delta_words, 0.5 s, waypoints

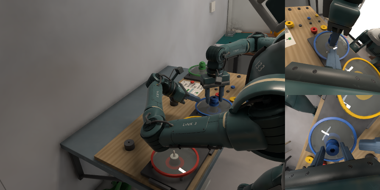R 252 539 879, 0 100 0, -99 0 -11, 47. L 175 521 865, 83 55 13, 16 0 -99, 0. Base. Camera 1478, -6 48 88, 99 12 0

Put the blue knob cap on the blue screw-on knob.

R right 1 up 14 tipaway 0 L left 3 near 4 tipaway 0 B500500500
